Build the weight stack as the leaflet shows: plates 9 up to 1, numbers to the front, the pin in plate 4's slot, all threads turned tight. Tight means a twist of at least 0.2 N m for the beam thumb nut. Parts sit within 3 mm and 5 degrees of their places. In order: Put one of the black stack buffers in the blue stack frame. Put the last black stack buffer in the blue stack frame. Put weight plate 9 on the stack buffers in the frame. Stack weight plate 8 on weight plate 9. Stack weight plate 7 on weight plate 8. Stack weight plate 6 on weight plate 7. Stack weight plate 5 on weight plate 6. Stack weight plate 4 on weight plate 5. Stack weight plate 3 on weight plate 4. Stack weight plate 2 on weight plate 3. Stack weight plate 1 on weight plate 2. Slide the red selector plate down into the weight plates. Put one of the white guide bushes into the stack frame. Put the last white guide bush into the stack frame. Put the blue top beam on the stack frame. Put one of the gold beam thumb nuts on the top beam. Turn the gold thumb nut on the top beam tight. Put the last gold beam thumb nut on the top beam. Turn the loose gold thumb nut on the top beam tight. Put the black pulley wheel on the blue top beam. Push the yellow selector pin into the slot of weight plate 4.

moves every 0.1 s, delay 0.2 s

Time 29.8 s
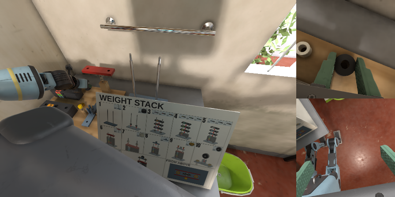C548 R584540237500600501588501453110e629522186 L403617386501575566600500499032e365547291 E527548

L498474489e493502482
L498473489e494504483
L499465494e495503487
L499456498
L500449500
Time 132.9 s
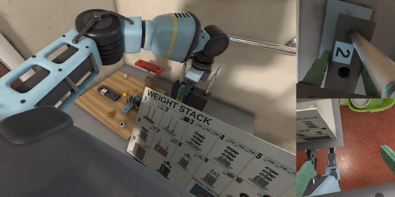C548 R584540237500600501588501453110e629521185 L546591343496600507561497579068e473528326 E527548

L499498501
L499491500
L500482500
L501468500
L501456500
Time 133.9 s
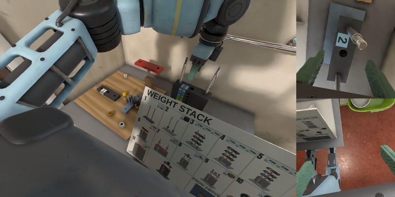C548 R584539237500600501588501453110e629521185 L545560343497600507561496579068e473514321 E527548

L471476508e474484504
L456487514
L448494516
L445500517
L445503517e446502509
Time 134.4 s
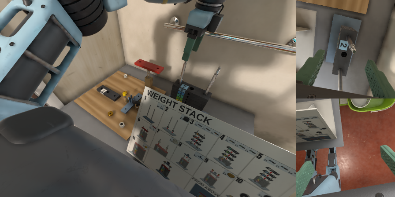C548 R584540237500600501588501453110e629521185 L531548348497600507561496579068e457508324 E527548

L446508516e449504506
L447513515e451510505
L448520515e452514503
L450524515499499501500e457515501
L452528514e460516499
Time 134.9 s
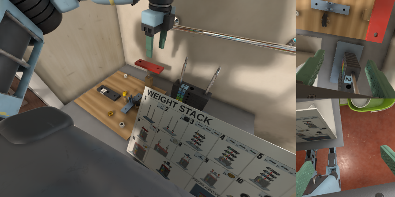C548 R584540237500600501588501453110e629521185 L499554358497600508561496579068e430512328 E527548

L453530514498499501500
L455532513498498501500
L456535513499498501500
L457536513499499501500
L457535513499499501500
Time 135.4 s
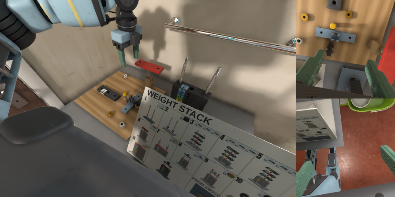C548 R584540237500600501588501453110e629521185 L476569365495600505559498581068e409523327 E527548

L457535513e473517490
L458536512e474515489
L459537512e477516489
L460538512e479516489
L462542511e485516492
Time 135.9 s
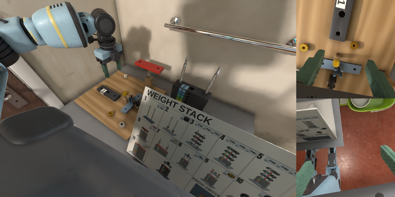C548 R584540237500600501588501453110e629521185 L453588372494600504558500582068e394533321 E527548

L467542510
L478537507
L488530504
L496515502
L499505500500500500500
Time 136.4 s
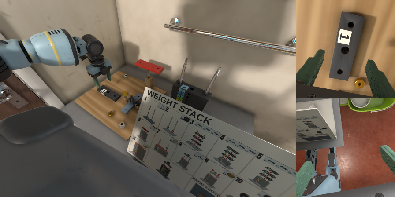C548 R584540237500600501588501453110e629521185 L436610377494600504558500582068e389540319 E527548

hold
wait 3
L501499501
hold
L501500501
hold
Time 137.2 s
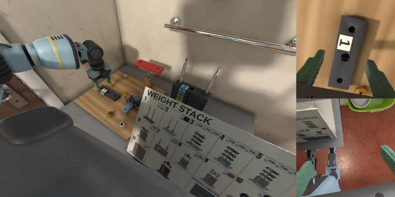C548 R584540237500600501588501453110e629521185 L436612377494600504558500582068e389541319 E527548

hold
hold
L500515500
L500529501
L500534501
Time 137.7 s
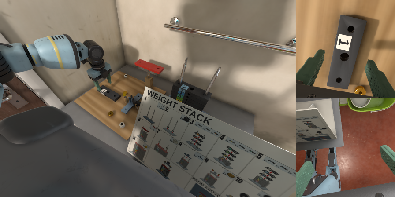C548 R584540237500600501588501453110e629521185 L436617378494600504558500582068e390542320 E527548

L500530501500499499500e506507505
L500518500
L500505500
hold
hold
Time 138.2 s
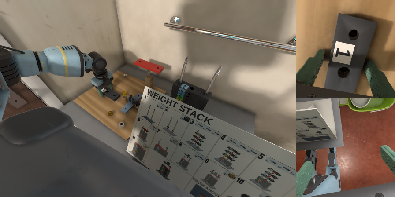C548 R584539236500600501588501453110e629521185 L436626377494600504557500582068e392544321 E527548

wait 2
L500500500500500500460
L500500500500500500460
L500500500500500500460
L500500500500500500460
L500500500500500500490
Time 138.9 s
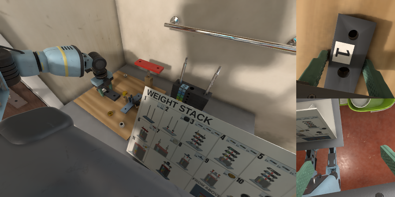C548 R584539237500600501588501453110e629521185 L436626377494600504557500582050e392544321 E527548

L500500500500500500490
L500492500500500500490
L500478500
L505463500
L511452497
L519449494500500500500e503483501
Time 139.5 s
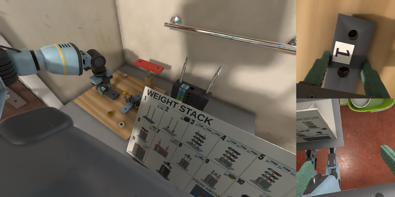C548 R584539236500600501588501453110e629521185 L436619377494600504557500582050e391542319 E527548

L528449492e509482505
L536451490e513481507
L540453487e517483509
L542452487e521482511
L543455487e524481510
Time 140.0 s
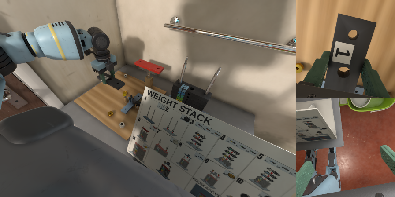C548 R584540237500600501588501453110e629521185 L451594373494600504557500582050e395534322 E527548

L543457487500501500500e528478510
L543456487e528478508
L542457486501501499500e529479507
L543457487e530479505
L544457487501502499500e535476504
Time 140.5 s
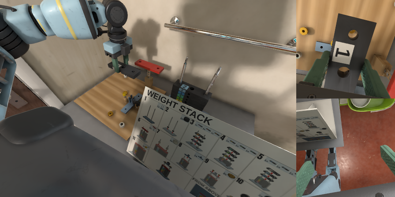C548 R584540237500600501588501453110e629521185 L474572365494600505558500582050e410523327 E527548

L545460486501502499500e537479503
L547463485502502499500e540479501
L549467485e543481499
L551471484501501499500e545483497
L554477483e548485494
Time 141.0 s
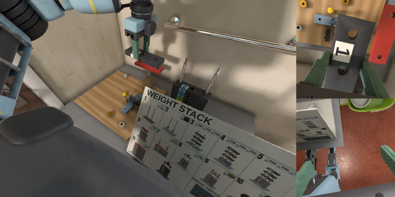C548 R584540237500600501588501453110e629521185 L502551357495600507560497580050e431512328 E527548

L555484483e552490493
L556490482e552494490
L556496482e552497487
L556500482e554501484
L548504485501500499500e546504485
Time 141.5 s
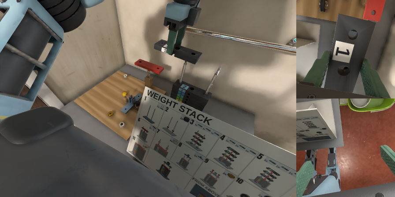C548 R584540237500600501588501453110e629521185 L529546348496600507561497579050e459507323 E527548

L534510489e531507490
L518510495e517506495
L506503499e506502498
L500499500e502501500
Le499499500
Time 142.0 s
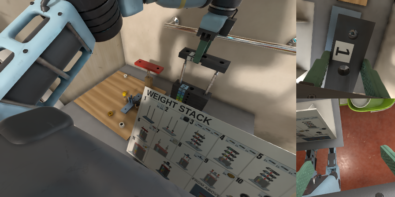C548 R584540237500600501588501453110e629521185 L545551343496600507561496579050e475510318 E527548

hold
L500497500499500499500
L501497500499500498500
L501501499499500498500
L500509499
